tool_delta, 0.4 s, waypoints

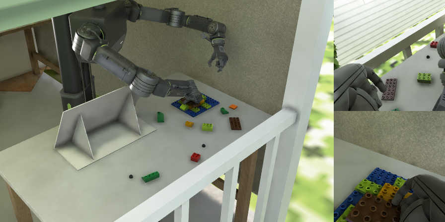R 112 1047 1696, -30 89 34, 73 -2 68, 28, tips 15 12 91, 14 66 91, 5 38 53, -8 36 47, -19 35 43. L 224 875 1711, -32 93 -19, -51 0 86, 35, tips 13 -7 93, 13 -72 94, 5 -36 62, -8 -34 55, -18 -33 50. Base. Camera 1077, 0 55 84, 100 0 0

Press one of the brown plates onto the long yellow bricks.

R501500500500500500497t500501500i500500500m500500500r500500501l500500500 L499499500500500500501t500500500i500499500m500500500r501500500l500500500 B500500500
